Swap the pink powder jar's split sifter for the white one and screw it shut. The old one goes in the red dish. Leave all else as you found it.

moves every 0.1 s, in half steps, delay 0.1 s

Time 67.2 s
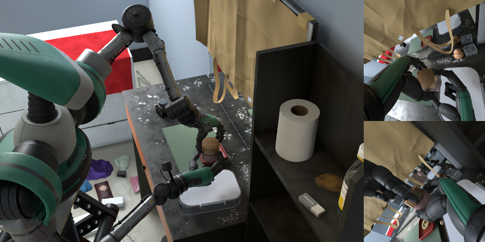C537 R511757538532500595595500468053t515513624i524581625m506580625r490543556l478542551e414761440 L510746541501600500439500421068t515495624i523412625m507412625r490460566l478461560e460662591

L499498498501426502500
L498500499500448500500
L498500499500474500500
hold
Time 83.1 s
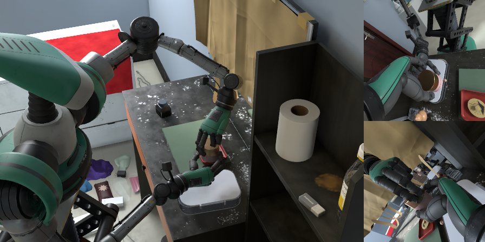C537 R511757538531500595595500469053t515513624i524580625m507580625r490543556l478542551e414761441 L511747542500600501538499592069t515496624i523411626m506411625r490459564l479461559e457674600

L500500500500400500500l500500501
L498498499500402500500r500501501
L498498501501406498500r500501501
L498498501501412498500
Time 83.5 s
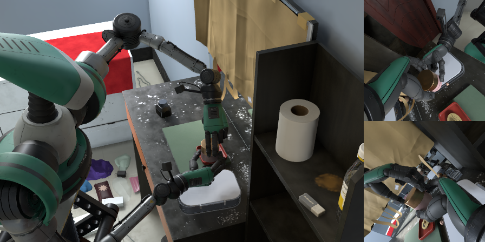C537 R511757538531500595595500469053t515513624i524580625m507580625r490543556l478542551e414761441 L510747542500600501475499597069t515495624i523411626m506411625r490459565l479461559e441677611

L501498498498422499500
L501498498498436499500
L500500500500460500500
Rt505541488 L500500500500484500500
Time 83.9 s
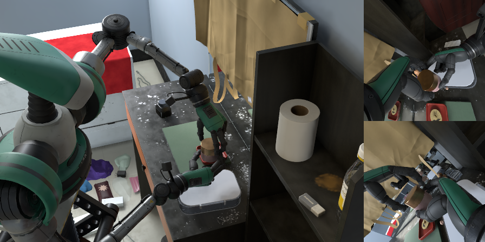C537 R511757538531500595595500469053t515513624i524580625m507580625r490543556l478542551e414761441 L510747542500600500435500576069t515495624i523411626m506411625r490460566l479461559e434679615

hold
hold
L500500500500496500500t500496500i500503500m500504500
L500498500500494500500t500495500i500504500m500505500
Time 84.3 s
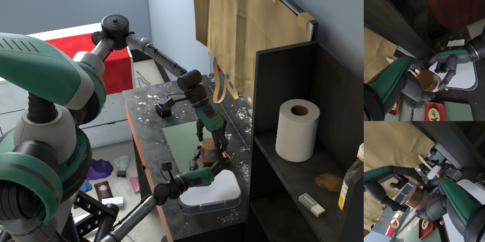C537 R511757538531500595595500469053t516513624i524580625m507580625r490543556l478542551e414761441 L510747542500600500433500574068t515495624i523412626m506411625r490460566l479461559e434679615

Lm500505500
Lt500496500i500504500m500505500
Lt500496500i500504500m500505500
Lt500496500i500504500m500505500
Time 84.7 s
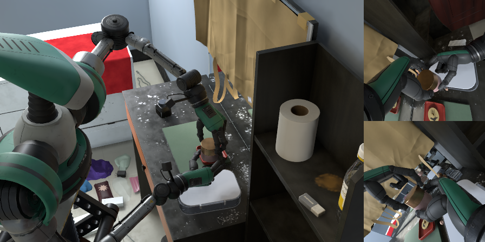C537 R511757538531500595595500469053t516513624i524580625m507580625r490543556l478542551e414761441 L510746542500600500432500573057t515490624i523417626m506418625r490460566l479461559e434679615

Lt500501500i500505500m501500500
hold
Lt500493500i500502500m500504499
L500500500500504500500t501477497i499509499m499512498r500500498l500499498
L498500499502520501500t503463491i499517497m499518495r500500497l501500497
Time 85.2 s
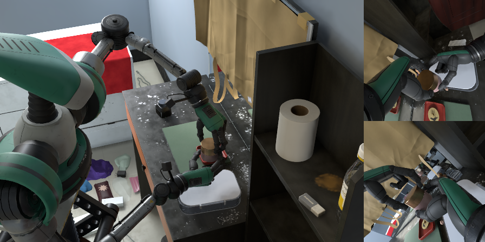C537 R511757538531500595595500469053t516513624i524580625m507580625r490543556l478542551e414761441 L510746542500600500432500573055t515489625i523419626m506419625r490460566l479461559e434679615

L500500500502542501500t503460489i499520496m500520494l501499497
L500500500500566500500t502460489i499522496m500522494r500500497l501499497
L501500498500580500500r500500497
L501500498498574499500t501460488l500500498
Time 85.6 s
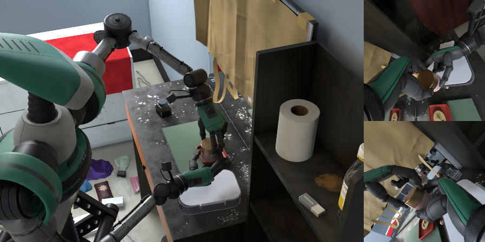C537 R511757538532500595595500468053t516513624i524580625m507580625r490543556l478542551e414761441 L510747542500600501463499593051t517487625i524420625m506420625r490460562l479460556e440676611

L499500496498560499500r500500497l500500498
L499498498498544499500
L499498498500534500500t496459488r500499497l500499498
L498500499500536500500
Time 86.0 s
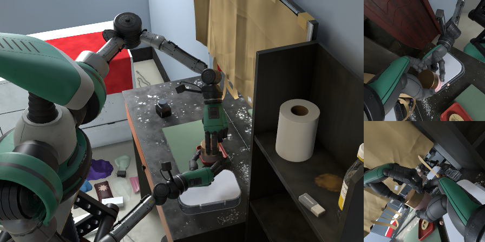C537 R511757537532500595595500468053t516512624i524580625m507580625r490543556l478542551e413761441 L511747541500600500502500600051t521487625i523420625m505422625r490460559l479460553e447675607

L496500499500544500500t493459488m501518495l500499498
L496500499499540502500t491458488r499499499
Ri498481496m499485497 L498500499499532502500t488458487l500499499
L498500499500522500500
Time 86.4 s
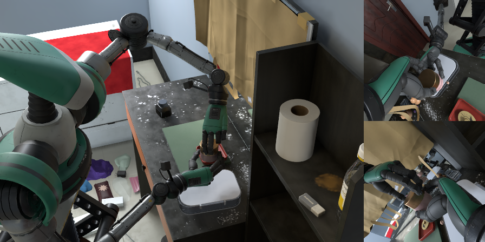C537 R511757538533500594594500467053t515511625i523579625m507579624r490543556l478542551e412761442 L511747541500600500529500596050t524487625i523420626m504424625r490458557l478459551e453674603

Lt486458487r500499499
L496500501
Lt484459487r500499499
Rt504536492i499485498m499489498
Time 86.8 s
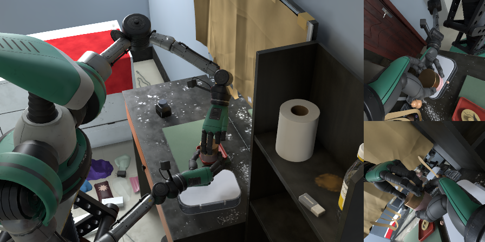C537 R511757538534500594594500466053t515511625i523579625m507579624r490543556l478542551e412761442 L511746541500600500531500595050t524487625i523420626m504424625r490458556l478458551e454674603

Rt501514499i500494500m500496500 Lt483459487
R501500498t500499500i500501500m500500501
Rm500501500
Rt500498500i500502500m500501500
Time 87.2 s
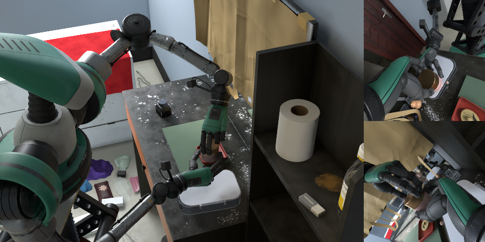C537 R511757537534500594594500466056t515509625i523580625m507580625r490543556l478542551e413761441 L510747542500600500532500595050t507487624i525421626m506421626r490457556l478458551e454674603

Rt500498500i500501500m500502500 Lt506461490i497518496m500522493
R497500503t500495499i500503500m500505500r500499501l500500501 Lt512462491
Rt500492499i500510500m500512500r500498503l500499504 Lt515462491
R496500499t500489499i500517500m500519500r500497504l500499503 Lt516461490i496517496
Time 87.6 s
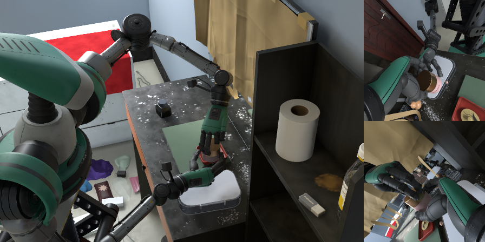C537 R511757537532500595595500468063t515506624i523585625m507584624r490543556l478542551e414761440 L510747541500600500534500594049t501486623i526423625m508420626r490457556l478458551e454674602

R493498481t500492500m500515500r500499506l501498505
R486494459t500496500i501505500m500505500r500499504l500500503 L499500502t514460489i496518496m498521493
R479492439i500497500m500497500l500500503 L497506520502490501500
R476490427t500501501m500495501r500500502l500500502 L492514539502476501500t511459489i496520496
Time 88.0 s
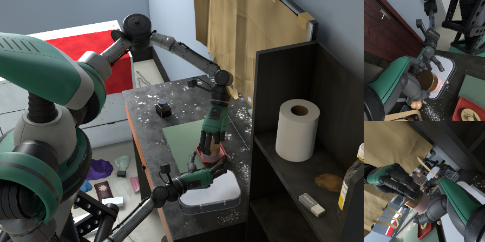C537 R509756531532500595595500468087t515497624i524599625m507599625r490540562l478540557e412761431 L510747542500600500533500594050t509487624i525422625m507421625r490457556l478458551e453675603

R476490434i500497500r500500502 L489518557501462498500
R481490447r500500502 L486522569501452498500
R489494470t500501500r500500502l501500501e482498474 L486522569500448500500
R497498489e489502495 L487522563500448500500
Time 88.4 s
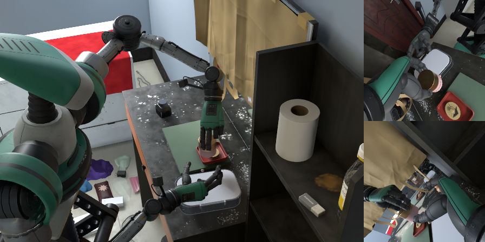C537 R504754518532500595595500468083t515498625i524595625m507595626r490540565l478540558e408761420 L508752555500600501503499600051t513488624i524421625m506422625r490457556l478458551e438682614

Re495502503 L491520558500448500500t507458488m500519495
Rl500499501 L489520555500448500500
L489518555501448498500
L489518555501448498500e424566505
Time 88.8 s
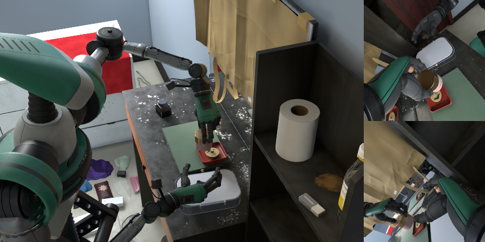C537 R504754517531500595595500469082t515499625i524595625m507595626r490540566l478539560e407761420 L505757569500600500459500591051t515488624i524421625m506422625r490457556l478458551e420699619

L489518555500448500500
L489520555500448500500
L491520556500448500500
L489522557500448500500
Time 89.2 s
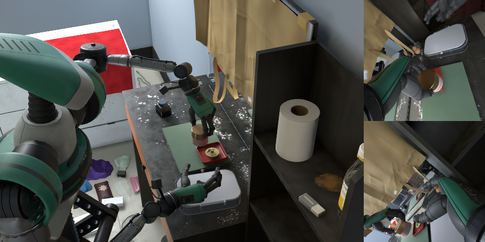C537 R504754517531500595595500469082t515499625i524595625m507595626r490540566l478539560e407761420 L503762581500600500427500568051t515488624i524421625m506422625r490457556l478458551e406709618

L488524561500448500500
L487530563502448501500
L489536557502454501500e465510491
L492540545500464500500
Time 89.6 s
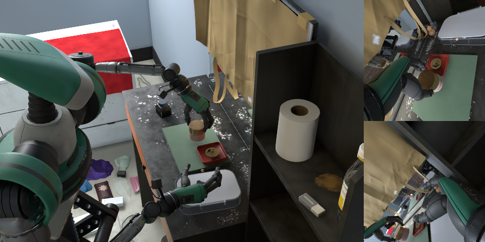C537 R504754517531500595595500469082t515499625i524595625m507595626r490540566l478539560e407761420 L500767593500600500408500540051t515488624i524421625m506422625r490457556l478458551e396714615

L495534528500478500500
L498524508
L500512500
hold
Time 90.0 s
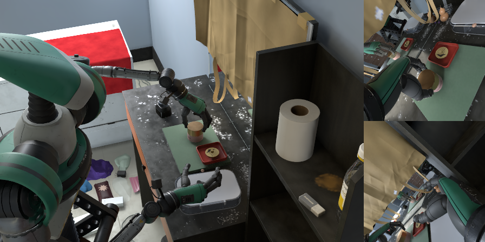C537 R504754518531500595595500469082t515499625i524595625m507595626r490540566l478539560e407761420 L499774598500600500404500527051t515488624i524421625m506422625r490457556l478458551e394715614

hold
L500500500500498500500t502476496i498512498m500510497
L500500500500496500500t500498500i500501500m500501500
L500500500500496500500t500501500i500499500m500499500
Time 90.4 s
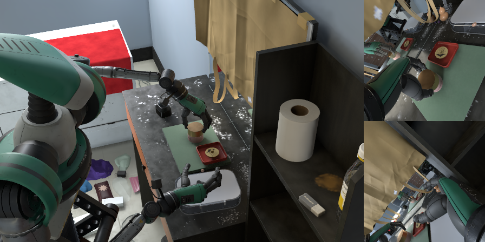C537 R504754517531500595595500469082t515499625i524595625m507595626r490540566l478539560e407761420 L499774598500600500403500526052t515488624i524421625m506422625r490457556l478458551e394715614

Lt500501500i500499500m500499500
Lt500501500i500498500m500498500
L500496500t500502500i500497500m500497500
L500480500t500507499i500492500m500492500r500502502l500501501
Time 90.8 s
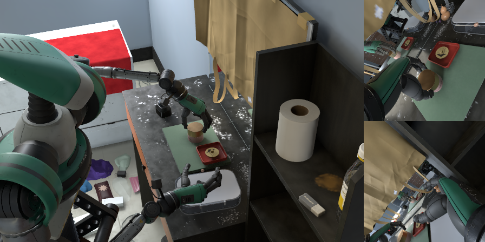C537 R504754518531500595595500469082t515499625i524595625m507595626r490540566l478539560e407761420 L499774598500600500403500525058t515492625i524418625m506419625r490457556l478458551e394715614

L499460502502500499500t500510499i499488500m500488500r500502506l501502505
L494440515506500491500t500512500i499485500m500484500r500500505l500501503
L487428532509500482500t500511500i499489500m500486500r500501503l501502505
L481432547513500475500i500493500m500492500r500500502l500501504e449536468
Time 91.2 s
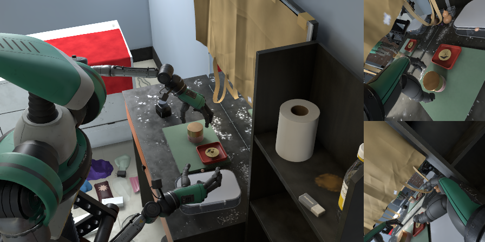C537 R504754517531500595595500469082t515499625i524595625m507595626r490540566l478539560e407761420 L498762602507600504403506525087t515504624i524402626m506403625r490459561l478460555e389717612

L479442556516500471500t500503500r500500502e448540461
L480446561518500470500r500500502
L480448561518500472500r500500502l501500502
L484456552513500476500t500499500r500500502
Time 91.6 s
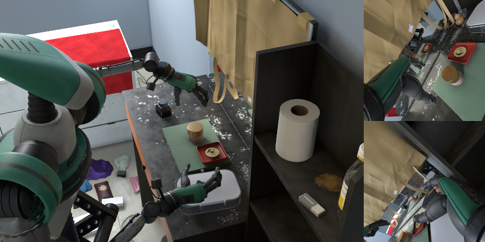C537 R504754517531500595595500469082t515499625i524595625m507595626r490540566l478539560e407761421 L495751614526595515406522526092t515508624i524399626m506400625r490459563l478461558e378724604

L487466540508500486500r500500502
L494480523504500493500
L498494508r500501501
hold
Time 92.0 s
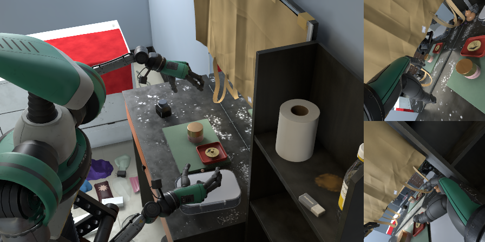C537 R504754517531500595595500469082t515499625i524595625m507595626r490540566l478539560e407761421 L493745621535591520409529528091t515507624i524399626m506400625r490459565l479461560e375725602

hold
hold
hold
hold
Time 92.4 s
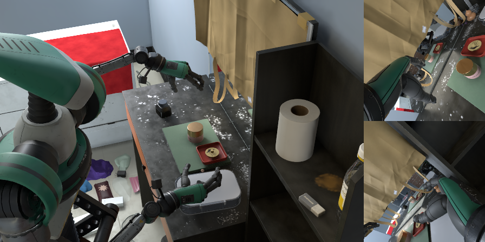C537 R504754517531500595595500469082t515499625i524595625m507595626r490540566l478539560e407761421 L493745621535591520408529528091t515506624i524399626m506400625r490460566l479461560e375725602

hold
hold
hold
hold
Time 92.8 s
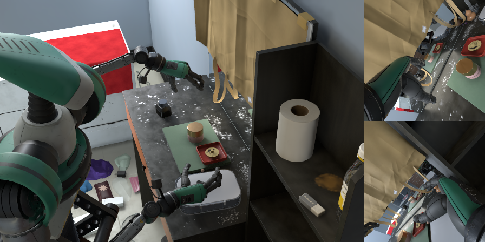C537 R504754517531500595595500469082t515499625i524595625m507595626r490540566l478539560e407761421 L493745621535591520408529528091t515506624i524399626m506400625r490460566l479461560e375725602

done
